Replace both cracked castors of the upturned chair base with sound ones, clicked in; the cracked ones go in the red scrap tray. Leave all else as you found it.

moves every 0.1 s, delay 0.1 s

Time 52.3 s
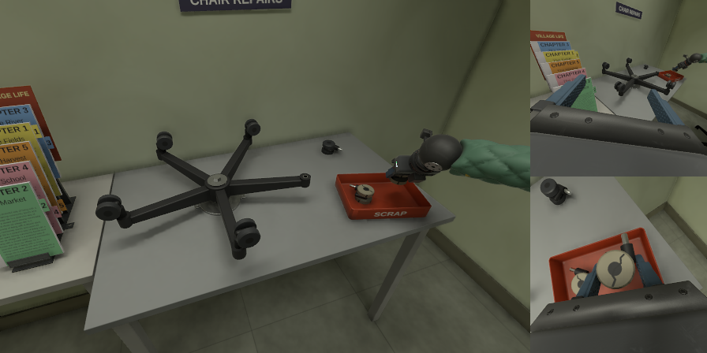C536 R607624418504578562600499495058e686557290 L361564305545507589588512454110e351630152 E488537

hold
hold
hold
R499498498
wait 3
R499502499
R499508499
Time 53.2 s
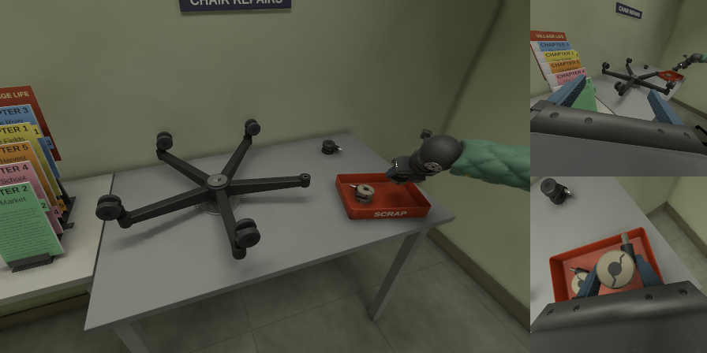C536 R607624418504578562600499495058e686557290 L361564305545507589588512454110e351630152 E488537

R499517499
R500525499e497501509
R500530499500501500500
R500531499
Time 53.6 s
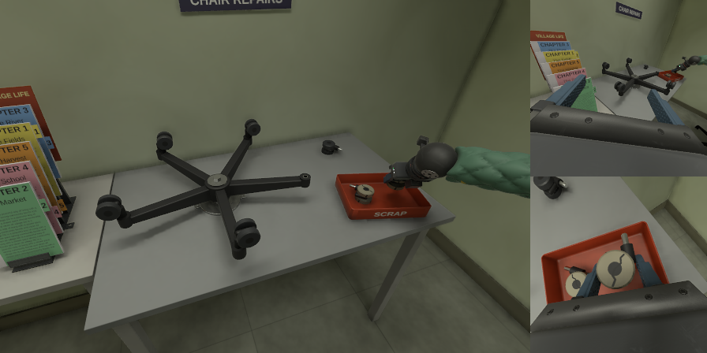C536 R607633418504578562600499495058e685558293 L361565305545507589588512454110e351630152 E488537

R499526498
R499517498
R500509498
R500503499500500500515
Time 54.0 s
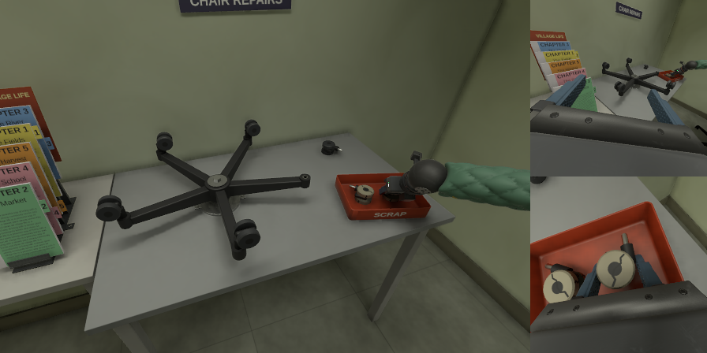C536 R607644418504578562600499494058e684560295 L361565304545507589588512454110e351631152 E488537

R500500499
hold
hold
hold
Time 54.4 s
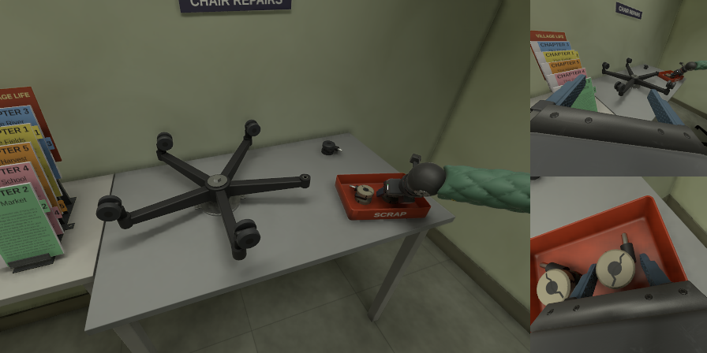C536 R607645418504578562600499494073e684560295 L361565305545507589588512454110e351631152 E488537

hold
R500493499
R500487499
R499477500
R499470501500502501513
R497467505500505501500
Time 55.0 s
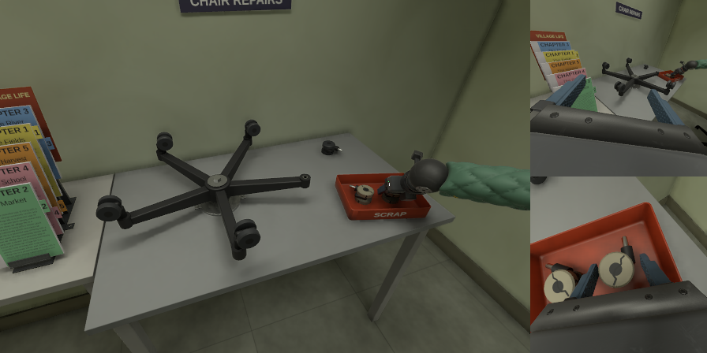C536 R607639418504578562600499494073e685559293 L361565305545507589588512454110e351631152 E488537

R495471508499509502500
R492476514499514503500e491497524
R491482518499518504500e487495532
R490486521499519504500e483497536
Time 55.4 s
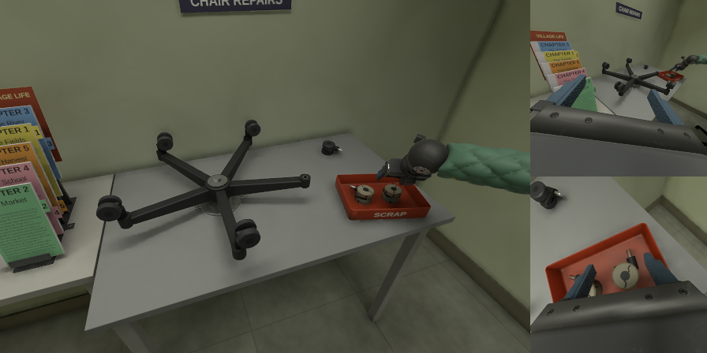C536 R605628423511579560598503479086e682557301 L361565305545507589588512454110e351631152 E488537

R490489522498520505500e482500536
R489492521498520505500
R489493522498520504500
R489494522498519504500
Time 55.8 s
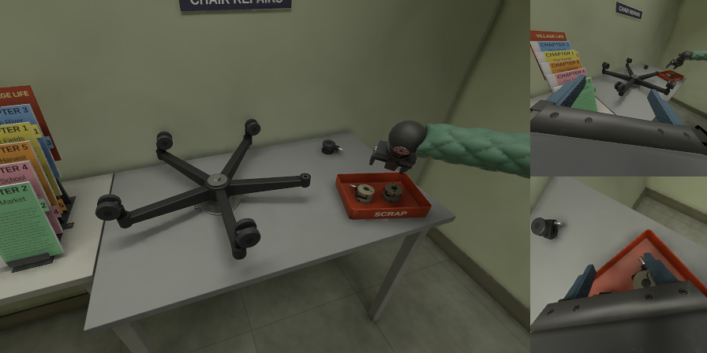C536 R601624432521582553587509452086e674557315 L361564304545507589588512454110e351630152 E488537

R489494522499519505500
R489495522499520505500
R488495522498520504500
R488496522498519504500e471499536
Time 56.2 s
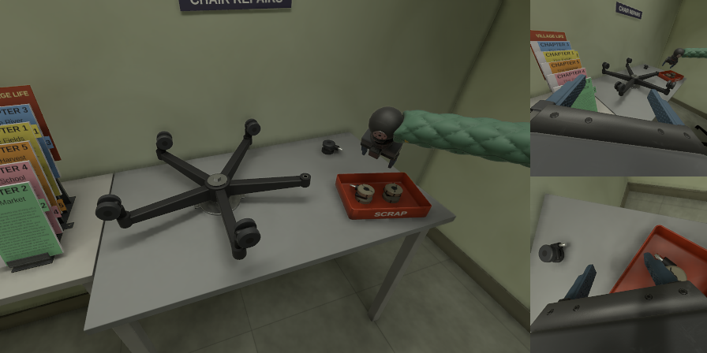C536 R596622442529585544569513429086e665557329 L361564304545507589588512454110e351630152 E488537

R488497522499519504500e471498534
R488497522499520504500
R487498522498520505500
R488498522498519505500
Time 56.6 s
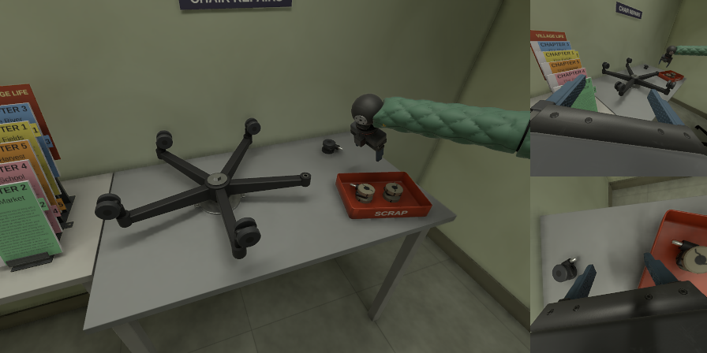C536 R591621451535588532546514412086e654556341 L362563304545507589588512454110e351630152 E488537

R488499522499519505500
R487500522499519504500
R487499522499520504500
R487500522498520504500
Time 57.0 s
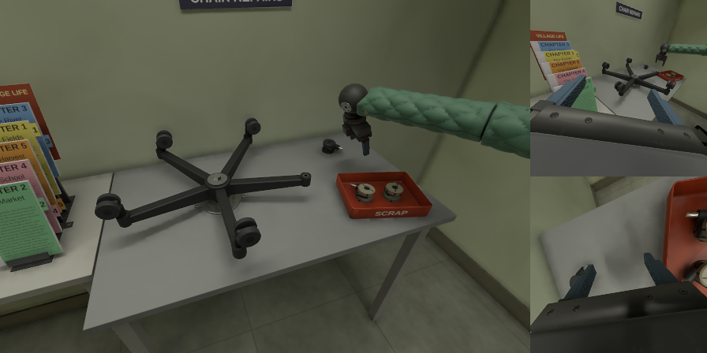C536 R586621461536591520519514403086e642558351 L362564304545507589588512454110e351630151 E488537

R487500522499519505500
R487501522499519505500
R488501521499519505500
R487501522498520504500
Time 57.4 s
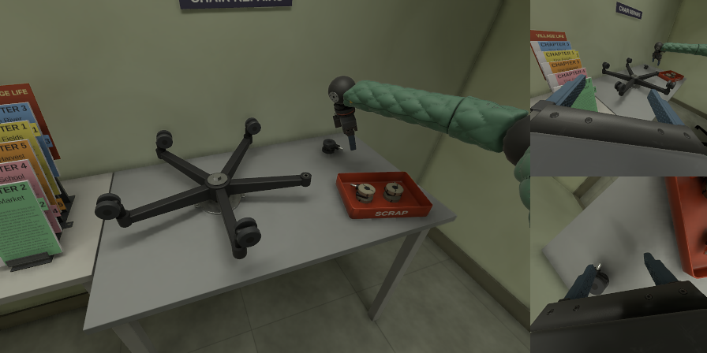C536 R581622470534594508490512401086e629560360 L362564304545507589588512454110e351630151 E488537

R486502522498520504500
R486502522499519505500
R487502522499519505500
R487503522499520505500
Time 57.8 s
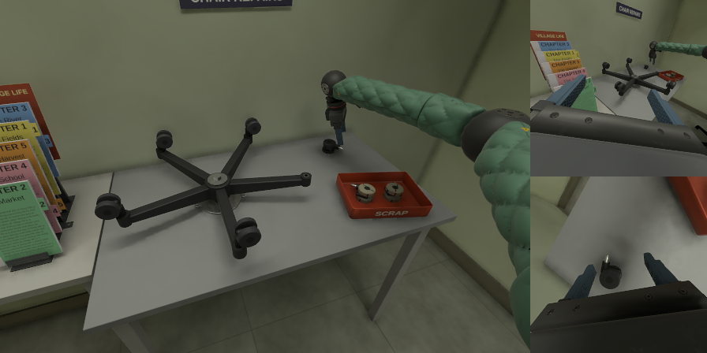C537 R575623479528596496462507408086e613562368 L362564304545507589588512454110e352630151 E488537

R486504522499520504500
R487505521499518504500
R488505519499516504500
R492504513499512503500
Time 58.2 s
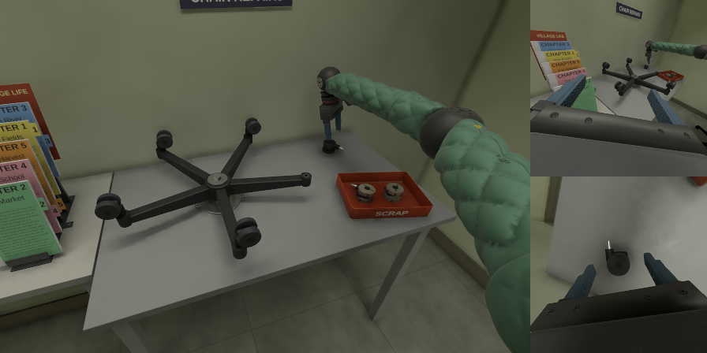C537 R569626489519597487438502422086e592564375 L362564304545507589588512454110e352630151 E488537

R496502507500508501500
hold
R501499499
hold
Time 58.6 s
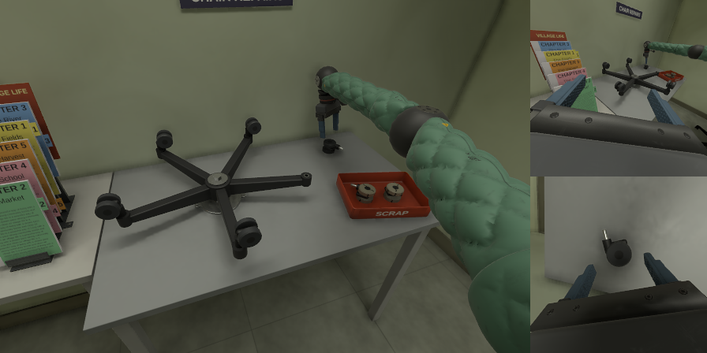C537 R567627492516598485430500428086e586564376 L362564303545507589588512454110e352630151 E488537

hold
hold
hold
hold
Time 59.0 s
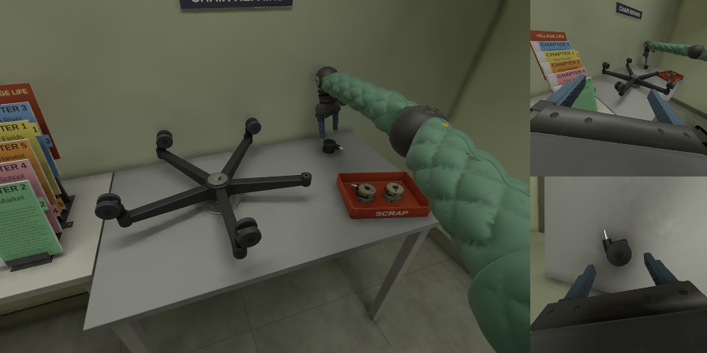C537 R567627492516598485430500428086e585564376 L362564303545507589588512454110e352630151 E488537

hold
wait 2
R502499497
R503499497
hold
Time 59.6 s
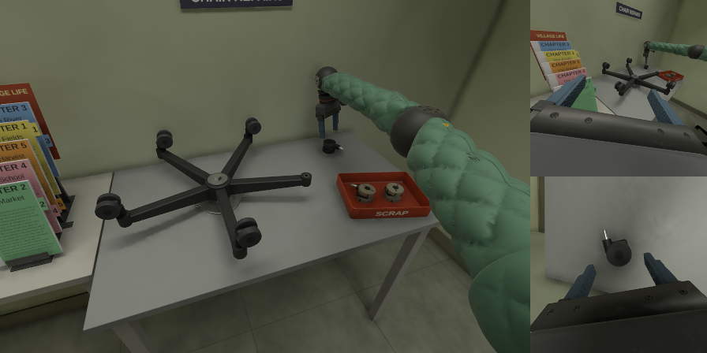C537 R568627492516598485431500428086e586565376 L362564303545507589588512454110e352630151 E488537

hold
hold
R501502497
R502506497
R504514496
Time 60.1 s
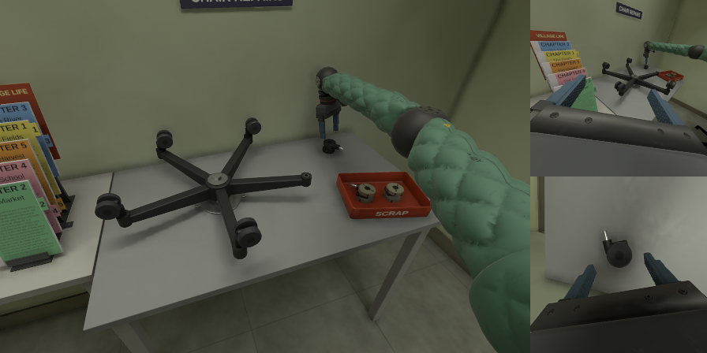C537 R568628492516598485430500428086e586565376 L362564303545507589588512454110e352630151 E488537

R505520496500501501500
R506526495
R506527494
R505524494
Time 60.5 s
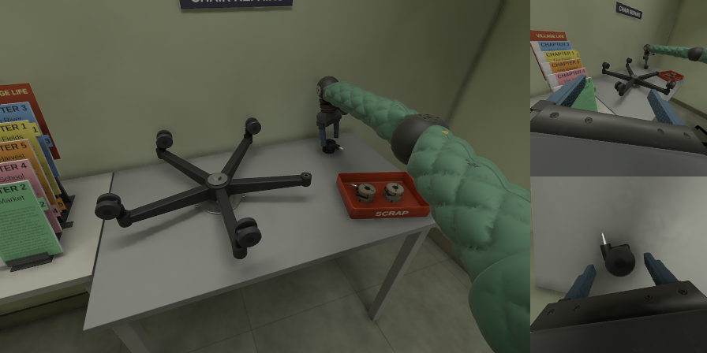C537 R570639490515598485430500429086e588570375 L362564303545507589588512454110e352630151 E488537

R504518495
R502510497
R502505497
hold
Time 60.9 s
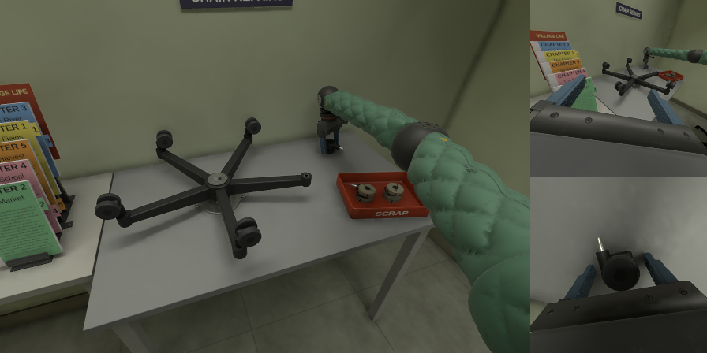C537 R570644490515598485430500429086e588573375 L362564303545507589588512454110e352630151 E488537

hold
hold
R501499499500500500460
R501499499500500500460
R501499498500500500460
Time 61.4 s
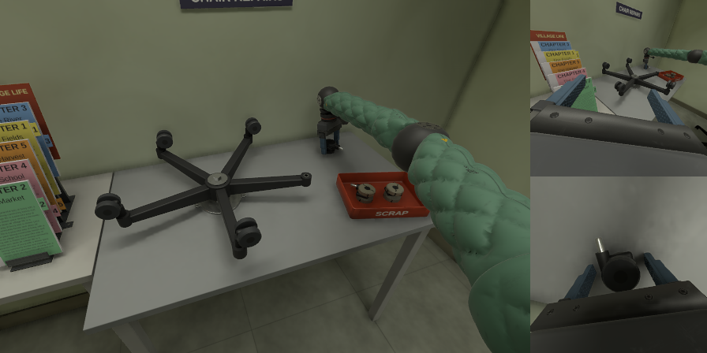C537 R570645490515598485430500429086e588573375 L362564303545507589588512454110e352630151 E488537

R501498498500500500460
R501498498500500500460
R501498498500500500490
R501498498500500500490
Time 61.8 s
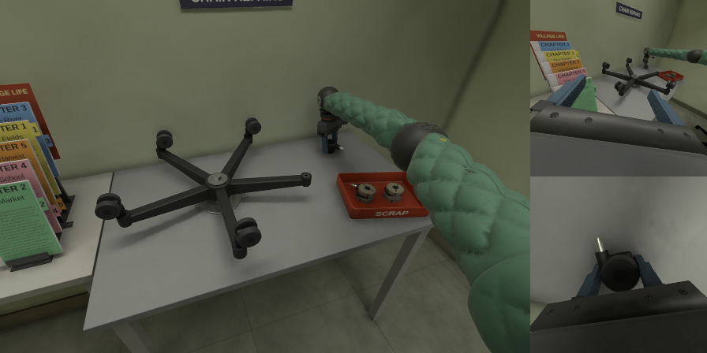C537 R571645490516598484430500429058e588573375 L362564303545507589588512454110e352630151 E488537

R501498498501500500490
hold
hold
hold
hold
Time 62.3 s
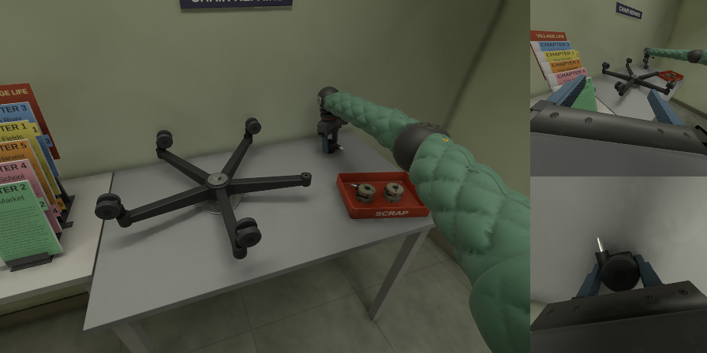C537 R570645490516598485430500429058e589573375 L362564303545507589588512454110e352630151 E488537

hold
R500496498500500501500
R500493497501500502500
R498489494503500504500
R496487492505499507500
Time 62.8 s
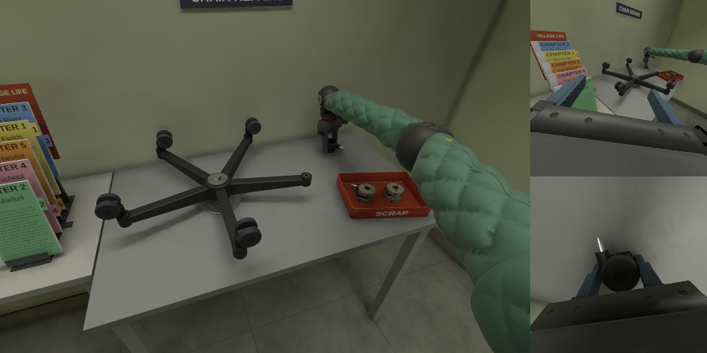C537 R570643489513598487430500429058e594573373 L362564303545507589588512454110e352630151 E488537

R494484488508498512500
R491484486510497515500
R490484483511497516500e548504480
R488486482511497517500
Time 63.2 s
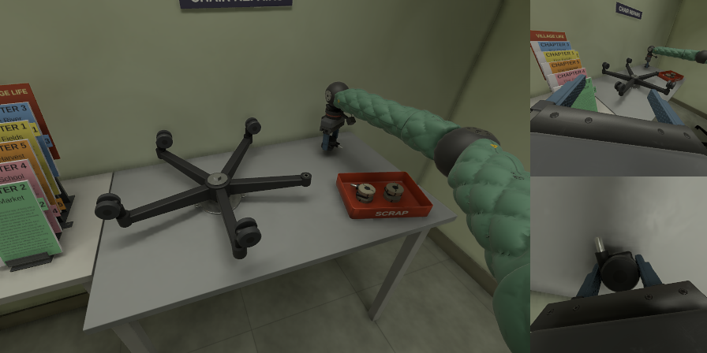C537 R566637484496600500433497426058e615573366 L362564303545507589588512454110e352630151 E488537

R488485481511497517500
R487486480511496517500
R486485479512496518500
R486485478511496518500
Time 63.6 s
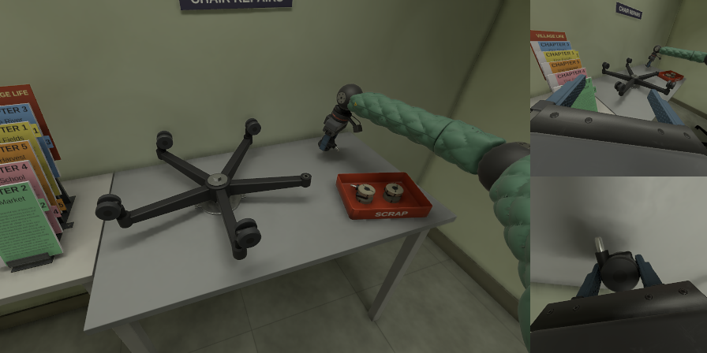C536 R560632476472595515438495422058e633577355 L362564304545507589588512454110e352630151 E488537

R486484477511497517500
R485483475512497517500
R485483473512497518500
R485482472512496518500
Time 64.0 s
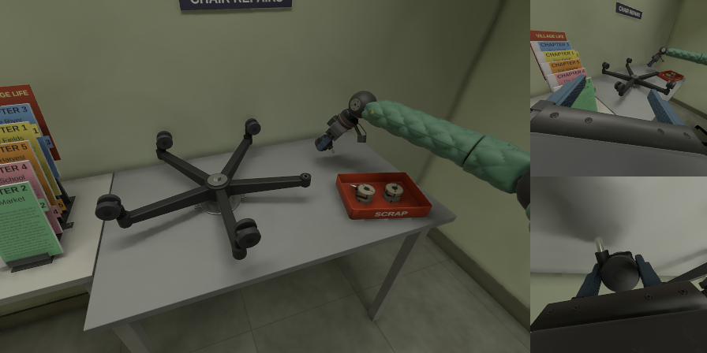C536 R554626466450582528443494418058e647582343 L362564304545507589588512454110e352630151 E488537

R484482470512496517500
R483481468512496517500
R482480465512496517500
R481479462512497517500
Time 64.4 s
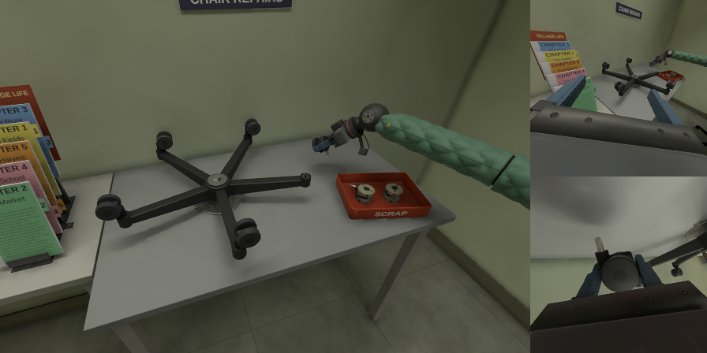C536 R547619454431562538449495414058e658585330 L362564304545507589588512454110e351630151 E488537

R480479458511497517500
R479478455511496516500
R478478452510496515500
R477479449509497514500
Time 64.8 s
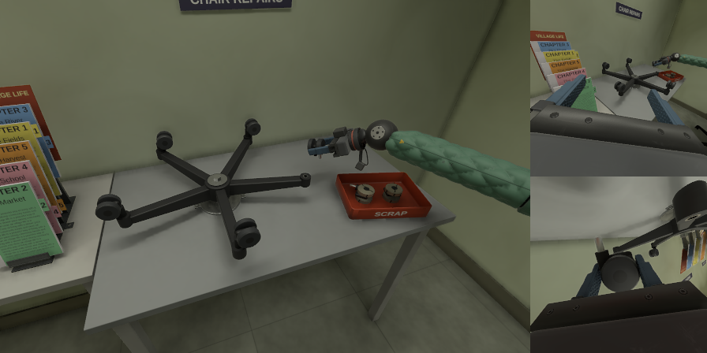C536 R538610436418539542453498412058e667588318 L361564304545507589588512454110e351630152 E488537

R477481449508498511500
R478484450506498509500
R482491458504498506500
R486496468503499504500
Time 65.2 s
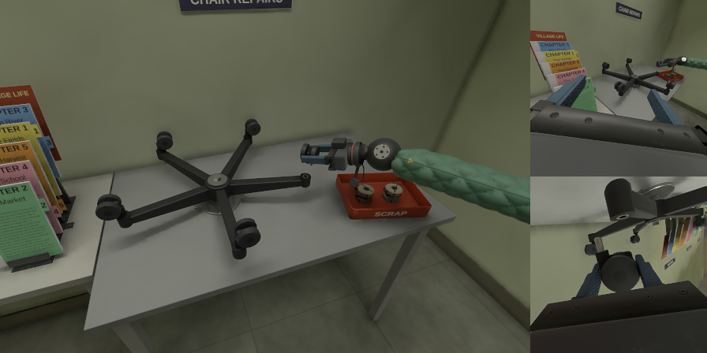C536 R529604416413524543456500410058e672587310 L361564304545507589588512454110e351630152 E488537

R491500479
R495502489
R498502496500499501500
R500502498
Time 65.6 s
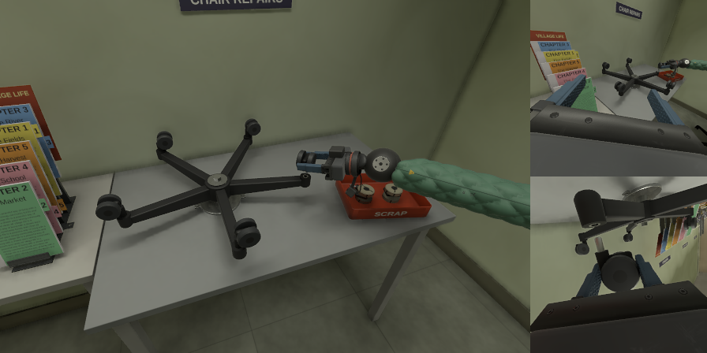C536 R527606411412522543456500410058e673587309 L361564304545507589588512454110e351630152 E488537

hold
hold
hold
hold
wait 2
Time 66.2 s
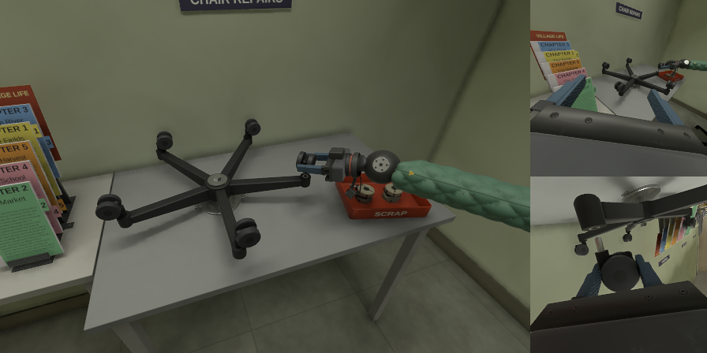C536 R527606411412522542456500410058e673587309 L361564304545507589588512454110e351630152 E488537

hold
R500498499
hold
R498498500
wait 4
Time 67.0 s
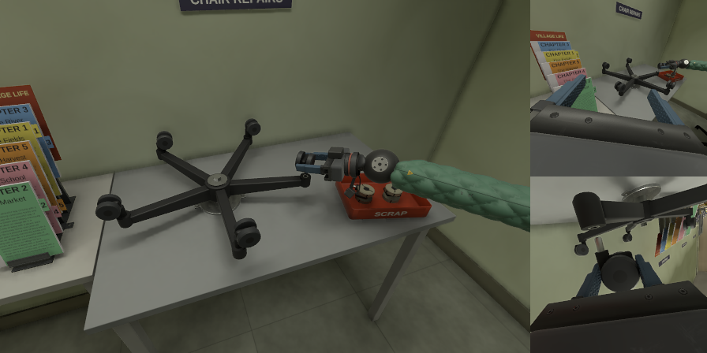C536 R526606411412522542456500410058e673587309 L361564304545507589588512454110e351630152 E488537

R500499499
R500501499
R500503500
R500505500
R500506500
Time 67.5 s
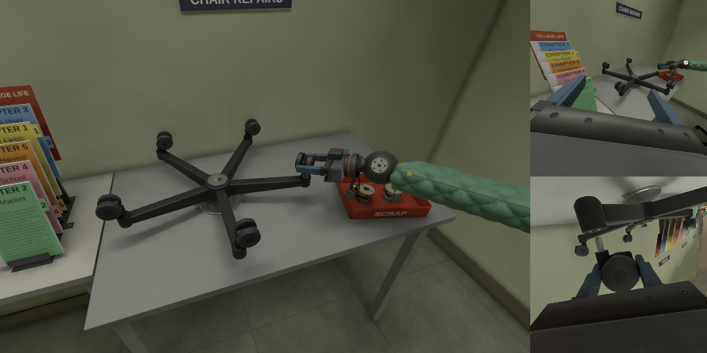C536 R526608411412522542456500410058e673589309 L361564304545507589588512454110e351630152 E488537

R501507499
R501507499
R500506499
R500504500
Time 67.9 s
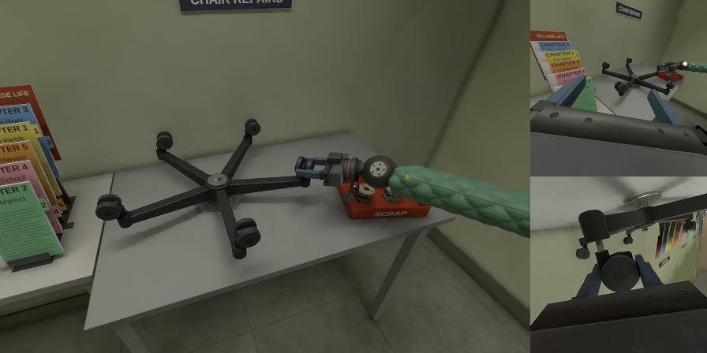C536 R526611411412522542456500410058e672591309 L361564304545507589588512454110e351630152 E488537

hold
R500500499
R500499499
hold
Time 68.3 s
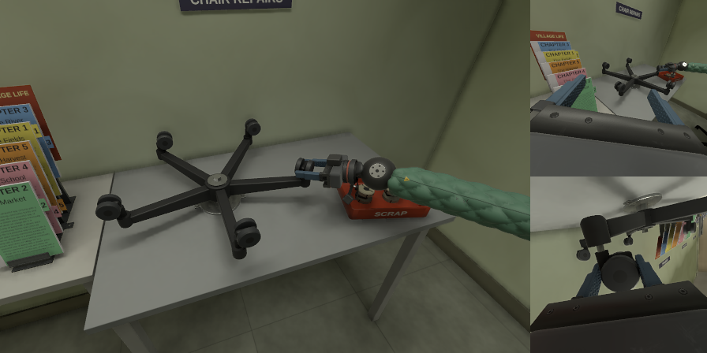C536 R526612411412522542456500410058e672591309 L361564304545507589588512454110e351630152 E488537

hold
R500499499
R500500499
R500503499
R500505499
R500507499
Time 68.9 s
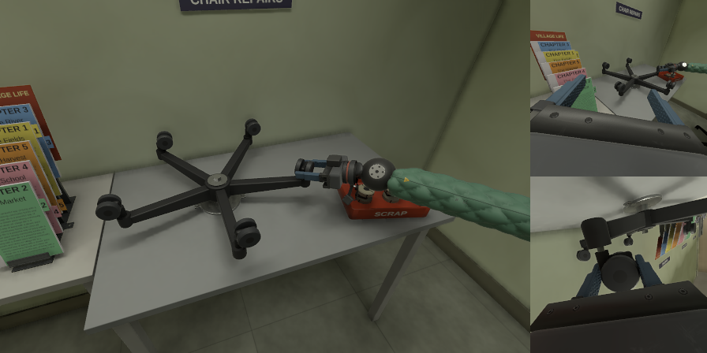C536 R526613411412522542456500410058e672592308 L361564304545507589588512454110e351630152 E488537

R500508499
R500510499
R500512500
R500514500
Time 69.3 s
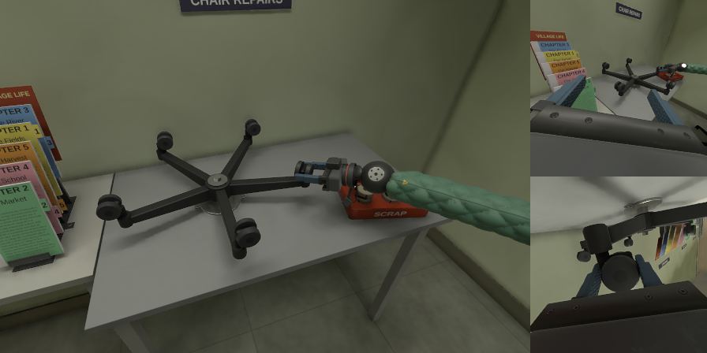C536 R527615412412521543456501410058e672594309 L361564305545507589588512454110e351630153 E488537

hold
R500515500
hold
hold
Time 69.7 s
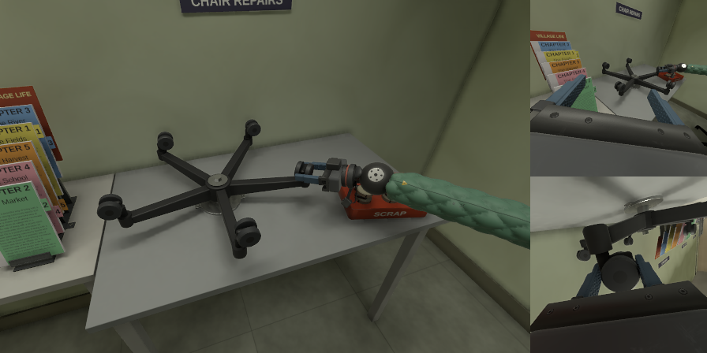C536 R526615413412519543456501410058e671596309 L361565306545507589588512454110e351630154 E488537

R500514500
R500512500
R500509500
R500506500
R500503500
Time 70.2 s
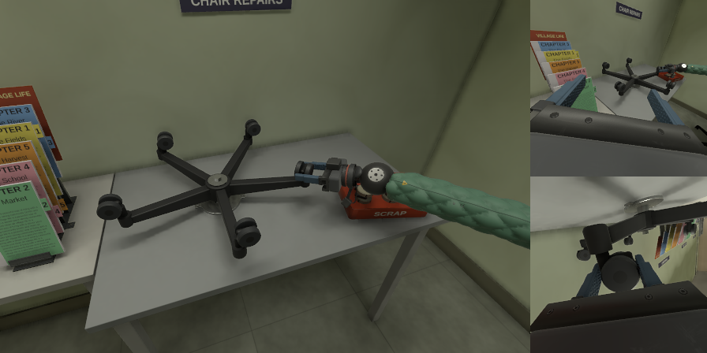C536 R526614412412519543456501410058e671595309 L361564305545507589588512454110e351630153 E488537

R500500500
R500498500
R500497500
hold
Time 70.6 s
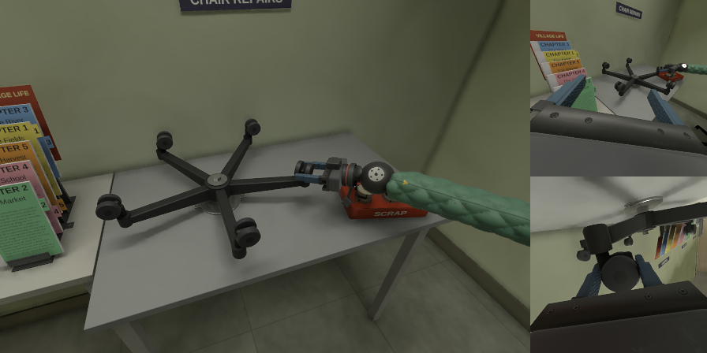C536 R526614411412520543456501410058e672593308 L361564305545507589588512454110e351630152 E488537

hold
hold
R500497500499500499528
hold
hold
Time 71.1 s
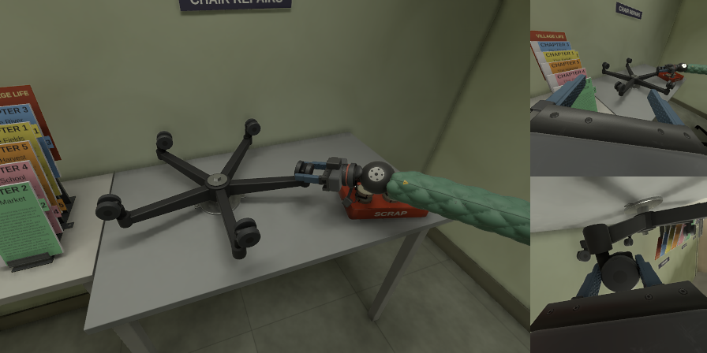C536 R526614411412521543456501410058e672593308 L361564304545507589588512454110e351630152 E488537

hold
hold
hold
R502497498
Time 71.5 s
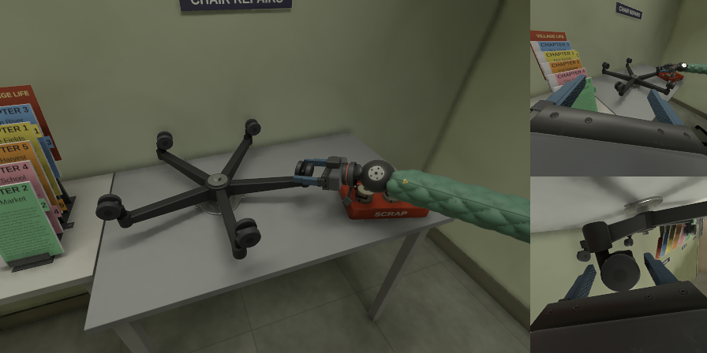C536 R526614411412522543456501410086e672592309 L361564304545507589588512454110e351630152 E488537

R503494498
R506488496
R510482494
R517475491
